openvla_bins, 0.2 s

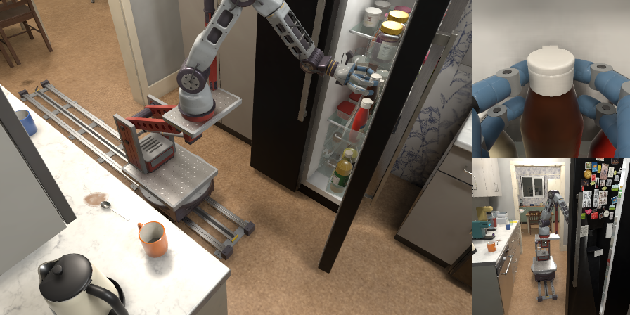R 515 -275 1259, 86 43 -28, -50 61 -62, 26, tips 18 -21 145, 18 21 146, -18 31 146, -18 -31 146. Base. Camera 1897, 0 -70 -71

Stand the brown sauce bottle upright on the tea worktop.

120 108 114 128 128 128 22 128 129 126 128 126 126 128 126 126 128 130 126 128 128 128
